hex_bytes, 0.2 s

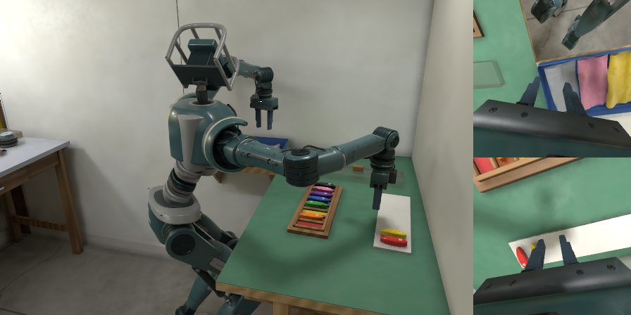R 415 578 1077, -1 100 0, 39 0 92, 29. L 101 469 1574, 0 100 -1, -76 0 66, 45. Base. Camera 658, -1 36 93, 100 3 0

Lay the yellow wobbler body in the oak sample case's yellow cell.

67A6868058087F880DBC4800800800800800800969800800800
